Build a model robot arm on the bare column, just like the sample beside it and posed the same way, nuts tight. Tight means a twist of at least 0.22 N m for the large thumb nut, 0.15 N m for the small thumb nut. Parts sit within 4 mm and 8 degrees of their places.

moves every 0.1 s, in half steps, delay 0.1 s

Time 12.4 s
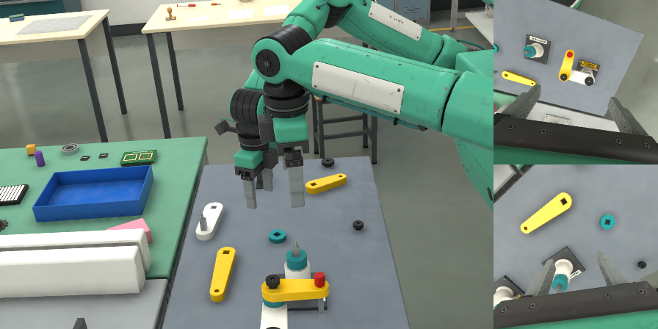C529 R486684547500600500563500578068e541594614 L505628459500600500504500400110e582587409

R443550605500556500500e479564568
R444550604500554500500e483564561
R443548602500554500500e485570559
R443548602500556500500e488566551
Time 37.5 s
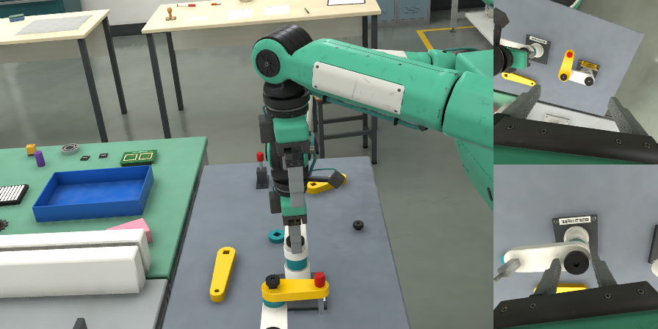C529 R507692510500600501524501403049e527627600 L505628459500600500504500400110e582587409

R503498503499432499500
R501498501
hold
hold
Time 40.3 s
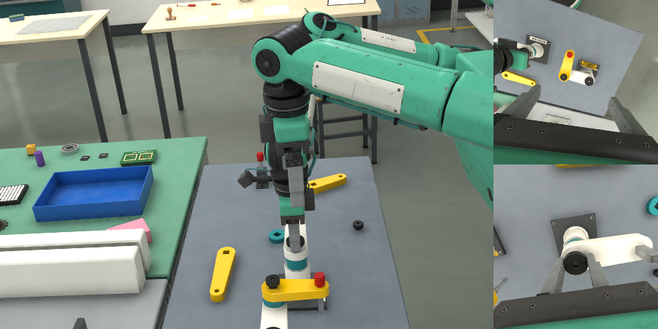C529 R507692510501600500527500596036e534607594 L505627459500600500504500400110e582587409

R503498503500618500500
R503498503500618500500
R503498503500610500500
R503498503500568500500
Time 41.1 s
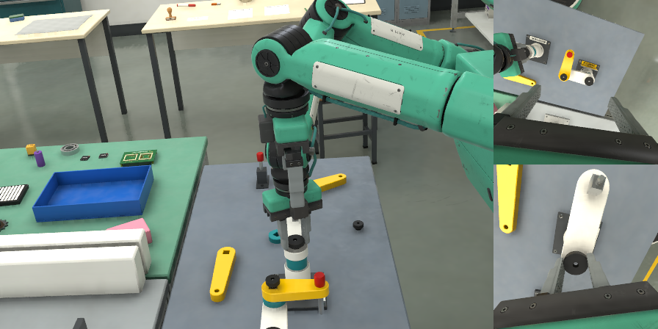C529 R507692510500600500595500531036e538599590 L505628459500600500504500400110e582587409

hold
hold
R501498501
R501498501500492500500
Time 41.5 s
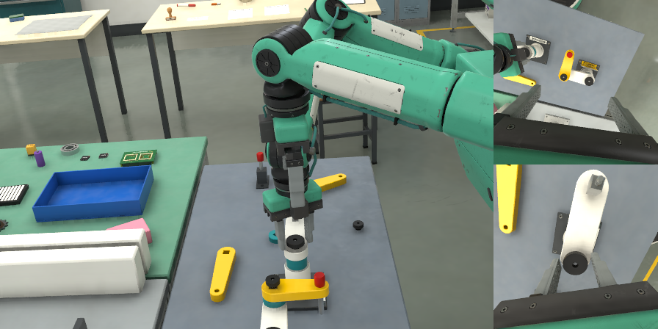C529 R507692510500600500595500531049e538599590 L505627459500600500504500400110e582587409

R501498501500450500500
R501498501500406500500
R503498503500386500500
R503498503500382500500e483534514
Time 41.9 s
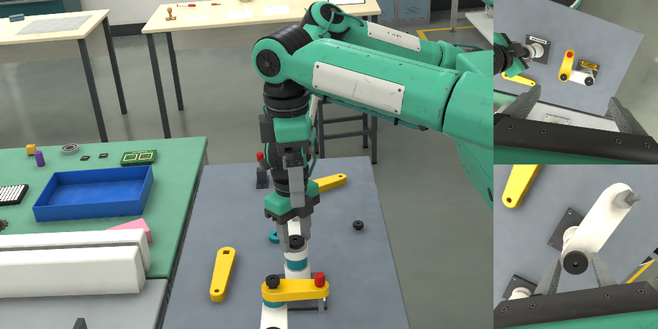C529 R507692510501600500561499579049e535605593 L505628459500600500504500400110e582587409

R503498503500382500500
R501498501499384501500
R501500501499382501500
R503500503500382500500
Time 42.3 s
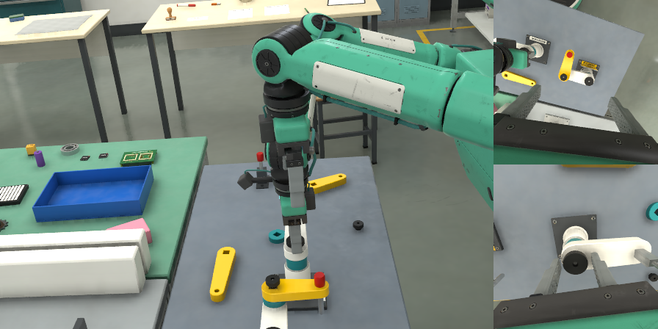C529 R507692510500600500476500597049e532611596 L505628459500600500504500400110e582587409

R503498503500384500500e491528505
R501498501499382499500
R503498503500382500500
R503498503499382501500
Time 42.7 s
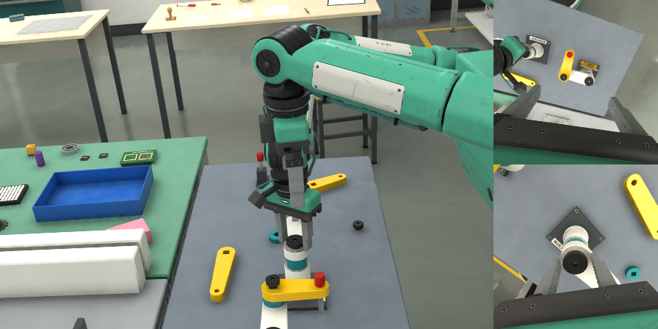C529 R507692510501600501405500532049e530617598 L505627459500600500504500400110e582587409

R501498501499384501500e494520503
R501500501500382500500
R501498501500382500500
R503498503500384500500
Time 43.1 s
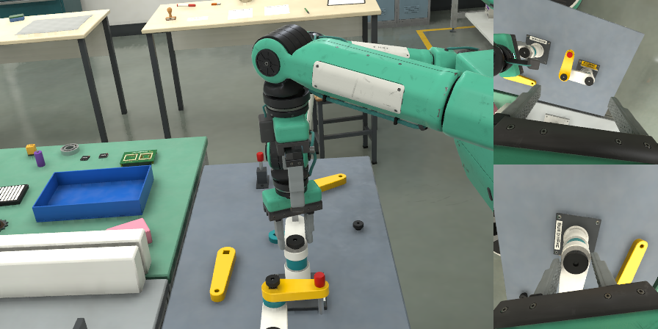C529 R507692510500600501411501455049e528622599 L505627459500600500504500400110e582587409

R503498503500384500500
R501500501500384500500e496520499
R501498501500382500500
R503498503500382500500
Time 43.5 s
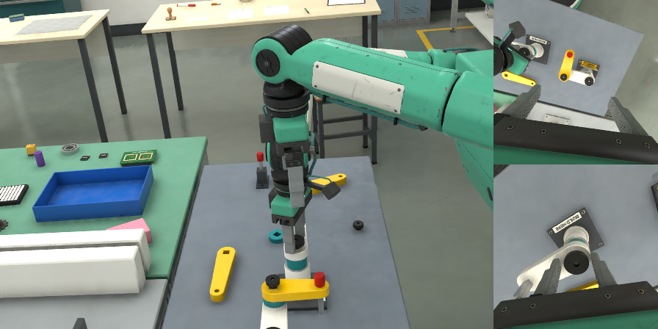C529 R507692510500600501480501402049e528626600 L505627459500600500504500400110e582587409

R503498503499384499500e497514500
R503498503500392500500
R501498501500432500500
R503498500500478500500
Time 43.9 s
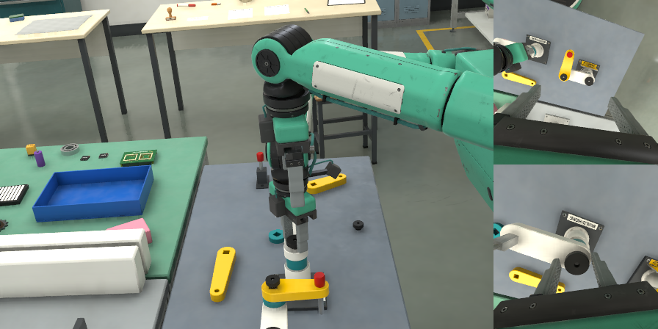C529 R507692510500600501550501414049e527628600 L505627459500600500504500400110e582587409

hold
hold
R503498503500500500460
R503498503500500500460
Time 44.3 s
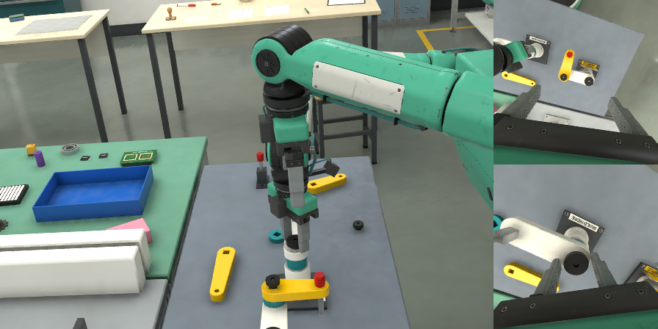C529 R507692510500600501552501414041e527628600 L505628459500600500504500400110e582587409

R501498501500500500460
hold
R500498503500508500500
R500498503500550500500
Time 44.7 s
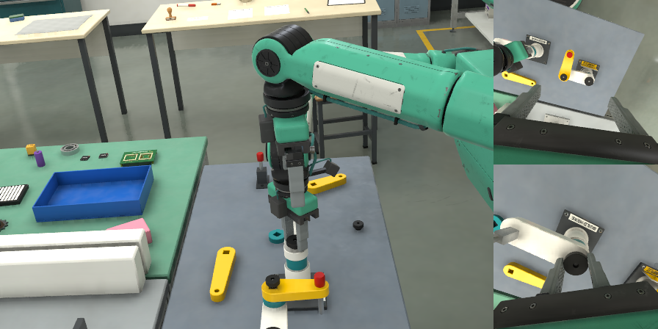C529 R507692510500600501550500413037e527628600 L505627459500600500504500400110e582587409

R500498503500596500500
R500498503500614500500
R501498504501620501500
R501498504501620501500e504480496
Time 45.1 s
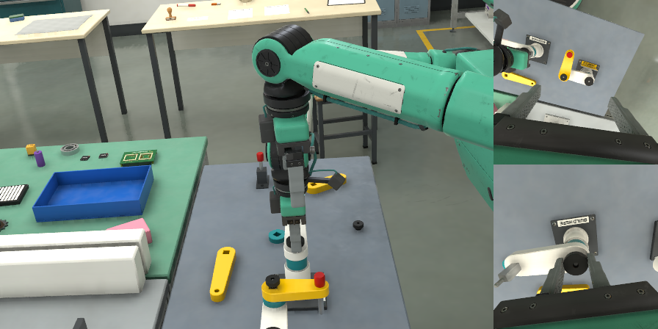C529 R507692510500600500473501404037e527626600 L505628459500600500504500400110e582587409

R501498504500618500500
R500498506501620499500
R500498506501618499500
R501498507503620500500e506476489
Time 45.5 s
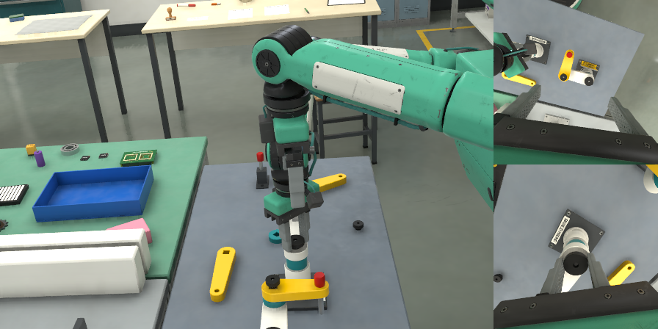C529 R507692510500600500408500460037e528622599 L505627459500600500504500400110e582587409

R503498506503620500500
R503498506501620499500
R503498506501618499500
R503498506501618499500
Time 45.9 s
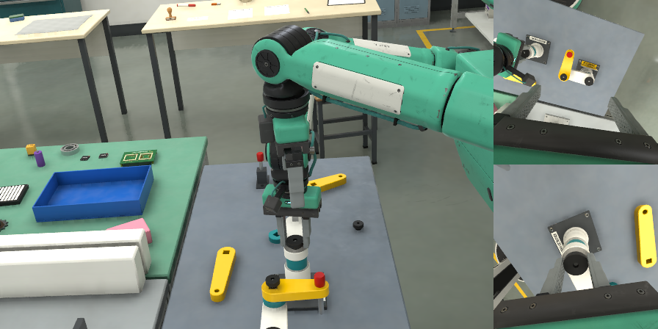C529 R507692510500600500412500547037e530617598 L505628459500600500504500400110e582587409

R503498506500618497500
R504498504500620497500e509474489
R504498504500620497500
R504498504501620499500
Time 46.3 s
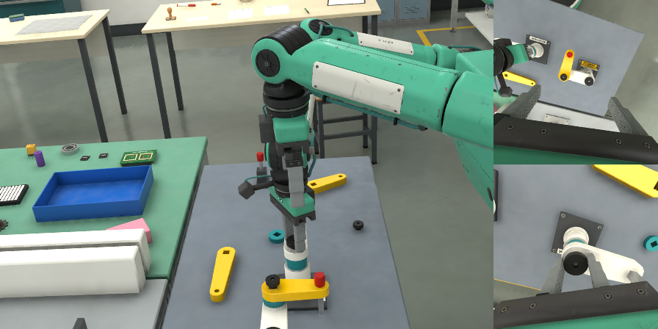C529 R507692510500600500482500598037e532611596 L505627459500600500504500400110e582587409

R504498504500620500500
R504498504500620500500
R504498501500618500500
R504498501500616500500e516468476
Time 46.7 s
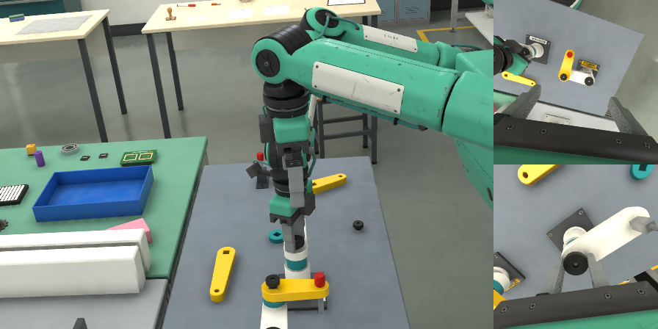C529 R507693510500600500566500575037e534605593 L505628459500600500504500400110e582587409

R504498501500610500500
R504498501500568500500
hold
hold
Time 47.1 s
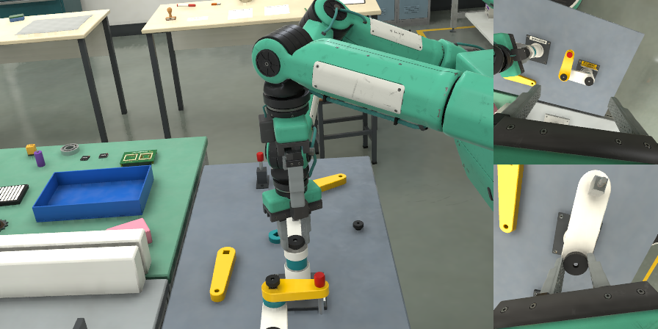C529 R507693510500600500595500531037e537600590 L505628459500600500504500400110e582587409

R503498500500500500500
hold
R503498500500500500512
hold
hold
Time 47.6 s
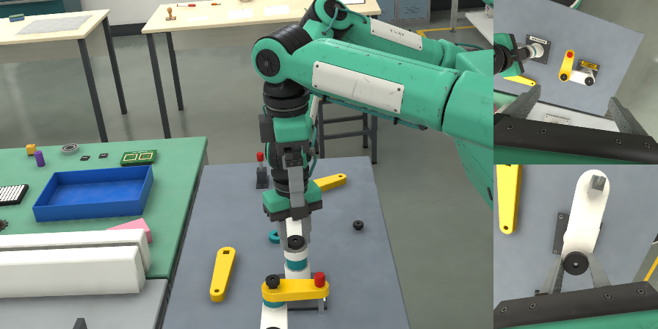C529 R507693510500600500595500531049e537600590 L505627459500600500504500400110e582587409

R501498504
R501498504500492500500
R501498504500450500500
R501498501500404500500
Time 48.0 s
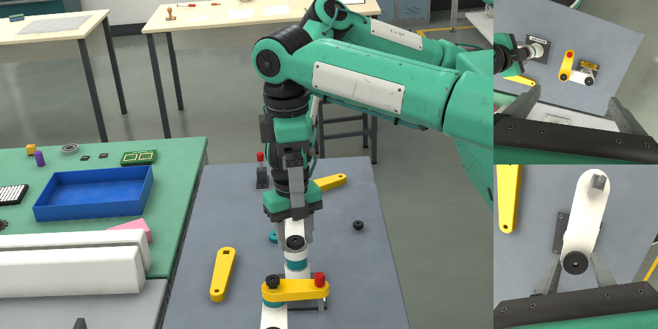C529 R507693510500600501592500538049e536601591 L505627459500600500504500400110e582587409

R501498501500386500500
R501498501499384499500
R503498503499382499500
R503500503499384501500e489530508
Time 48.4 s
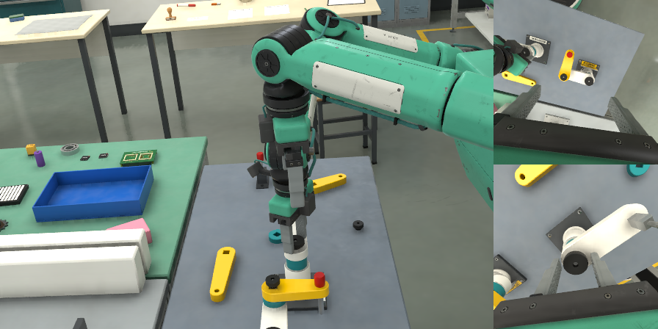C529 R507693510501600500520499598049e532609595 L505628459500600500504500400110e582587409

R503498503499384501500
R503498503499382501500
R501498501500382500500
R501500501500382500500
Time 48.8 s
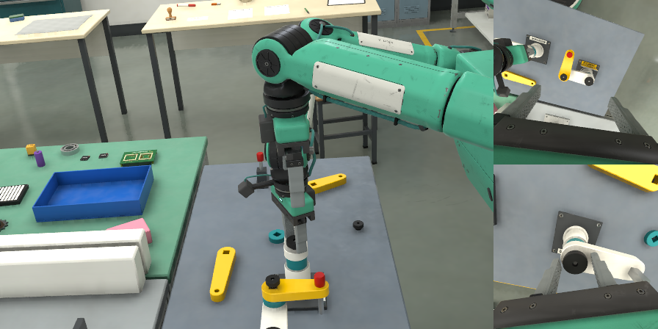C529 R507693510501600500445500584049e530615597 L505627459500600500504500400110e582587409

R501498501500382500500e493524504
R503498503499384501500
R503498503497384500500
R503500503500384500500
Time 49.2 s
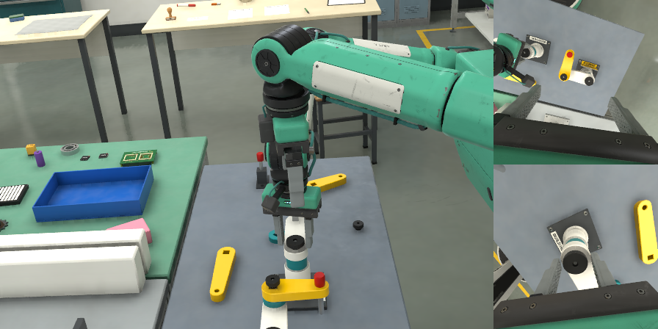C529 R507693510501600501400500510049e529620599 L505627459500600500504500400110e582587409

R501498501500382500500
R501498501500382500500e496518499
R503498503500382500500
R504498501500382500500
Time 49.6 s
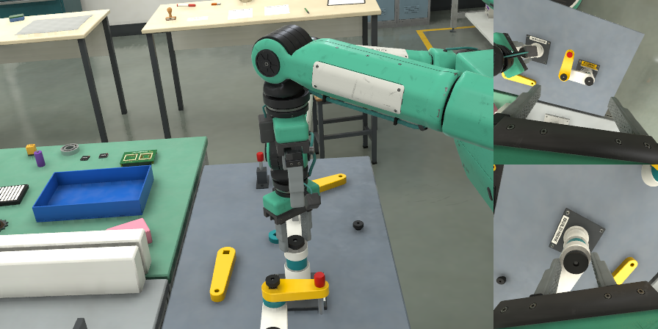C529 R507692510500600501439501421049e528624600 L505627459500600500504500400110e582587409

R501498501500384500500
R501500501500390500500
R501500501499434499500e499508499
R503498503500476500500
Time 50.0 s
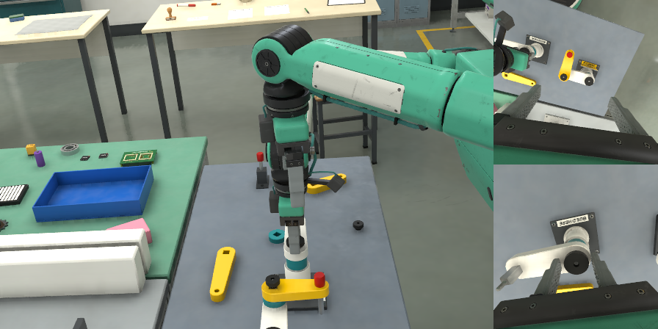C529 R507693510500600501505501400049e527628600 L505628459500600500504500400110e582587409

hold
hold
R501498501500502500460
R501498501500502500460
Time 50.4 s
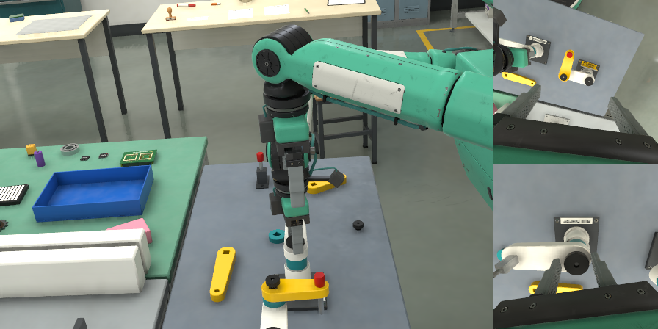C529 R507693510500600501510501400047e527627600 L505627459500600500504500400110e582587409

R501498504500500500462
R501498504
R501498504500508500500
R501498504500548500500
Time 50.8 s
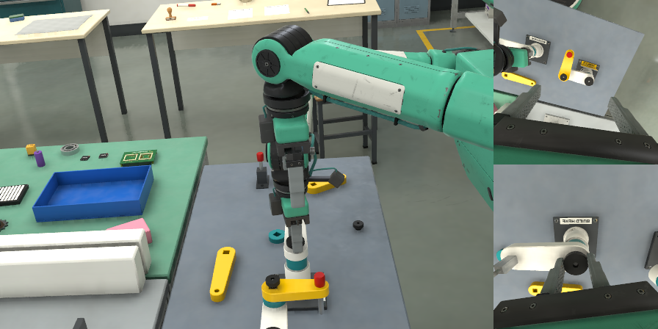C529 R507693510500600501509501400036e527627600 L505628459500600500504500400110e582587409

R501498504500588500500
R501498504500608500500
R501498504500612500500
R501498504500612500500
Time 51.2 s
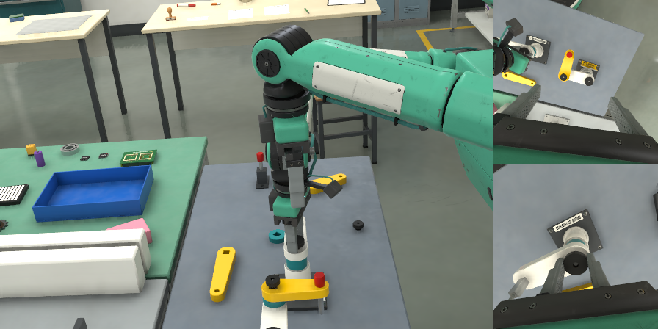C529 R507693510501600501447501415036e528625600 L505628459500600500504500400110e582587409

R501498504500610500500e504480493
R501498504500612500500
R503498506500612500500
R503498506501612499500
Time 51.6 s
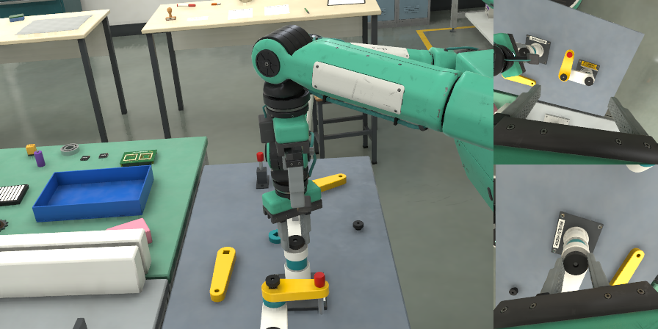C529 R507693510501600500401501483036e529621599 L505628459500600500504500400110e582587409

R503498506501612499500
R503498506501612499500
R503498506501612499500e507476487
R504498504501612499500
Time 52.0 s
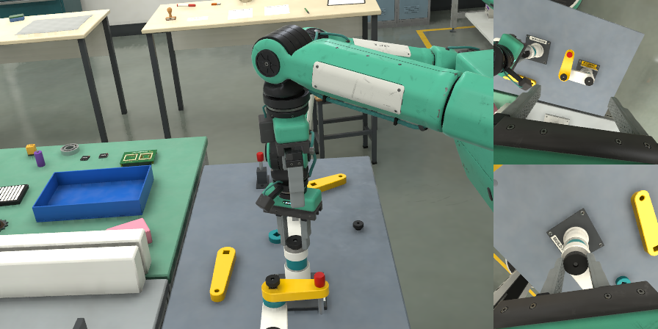C529 R507693510500600500422500562036e530616598 L505628459500600500504500400110e582587409

R504498504501610499500
R504498504501610499500
R503498503501612499500
R503498503501612499500
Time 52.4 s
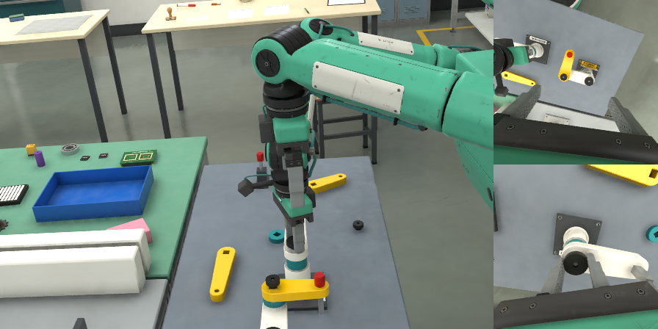C529 R507693510500600500504500600036e532610596 L505627459500600500504500400110e582587409

R503498503500612500500
R503498503500610500500e513470482
R503498503500606500500
R503498503500594500500
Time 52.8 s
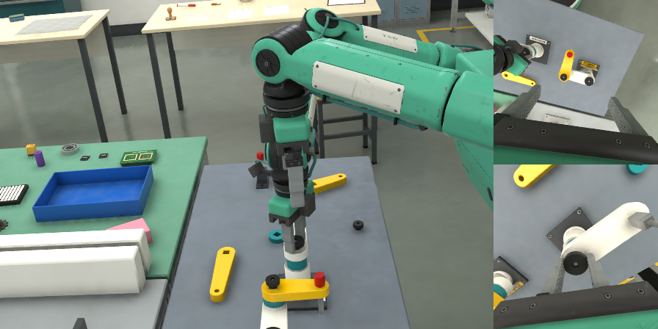C529 R507693510500600500569500572036e535604593 L505627459500600500504500400110e582587409

R503498503500578500500
R501496504500562500500
R503496503500548500500
R501496501500528500500
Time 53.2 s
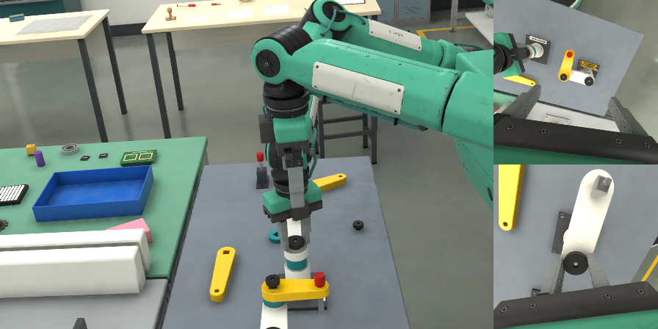C529 R507693510500600500596500528037e537600590 L505628459500600500504500400110e582587409

hold
hold
hold
hold
R503496503500504500519
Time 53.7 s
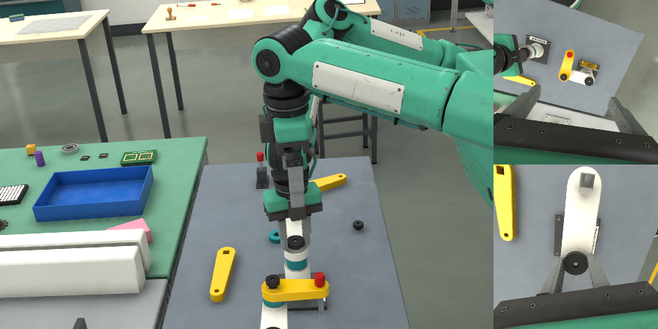C529 R507693510500600501598500521036e537600590 L505627459500600500504500400110e582587409

hold
hold
R501500501
R501500501
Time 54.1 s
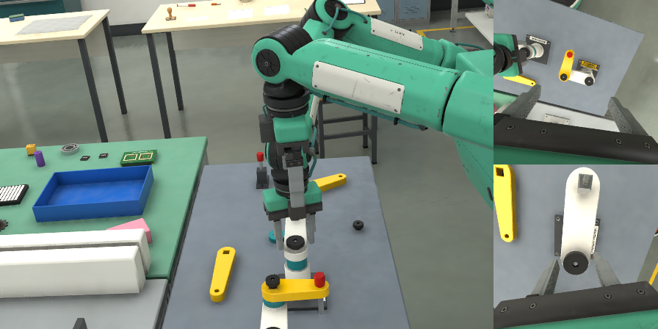C529 R507693510500600501598500519055e537599590 L505627459500600500504500400110e582587409

hold
hold
R503482503500496500507
R503460503500492500500
R503432503499488501500
